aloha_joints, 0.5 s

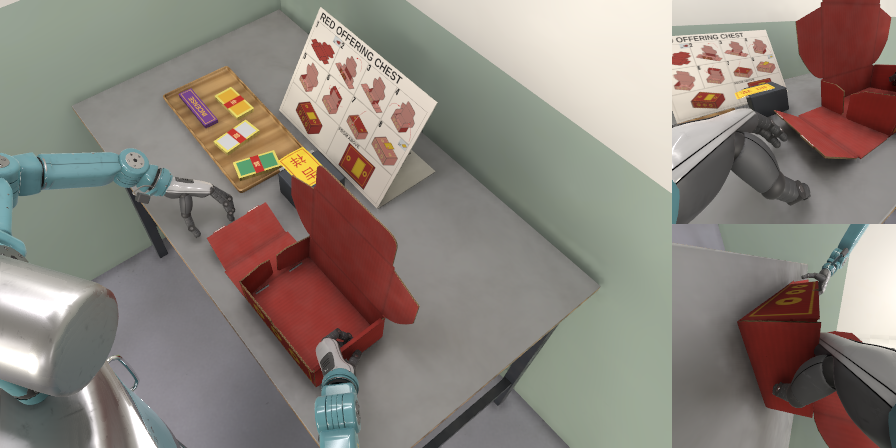R joints 38 34 -59 104 31 -34 -41, 517 -55 38, 70 5 -71, 2 100 9, 4, tips 12 39 123, 19 57 125, 4 59 124. L joints 32 74 -55 81 148 -33 -47, 462 391 33, -1 -57 -82, -98 16 -10, 70, tips 15 -4 124, 21 -89 126, 4 -89 125. Torso joints 293. Base. Camera 207 -404 1173, 35 45 -83, 78 -62 -1
[0.567, 1.286, -0.961, 1.406, 2.576, -0.575, -0.818, 0.73, 0.015, -0.004, 0.124, 0.021, -0.089, 0.126, 0.004, -0.089, 0.125, 0.664, 0.587, -1.022, 1.811, 0.549, -0.585, -0.720, 0.04, 0.012, 0.039, 0.123, 0.019, 0.057, 0.125, 0.004, 0.059, 0.124, 0.293, 0.000, 0.000, 0.000]

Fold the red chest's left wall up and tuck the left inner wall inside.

[0.755, 1.321, -1.253, 1.702, 2.009, -0.235, -0.213, 0.73, 0.015, -0.004, 0.124, 0.021, -0.089, 0.126, 0.004, -0.089, 0.125, 0.661, 0.584, -1.030, 1.790, 0.547, -0.575, -0.729, 0.00, 0.019, 0.065, 0.111, 0.020, 0.040, 0.118, 0.004, 0.053, 0.121, 0.293, 0.000, 0.000, 0.000]
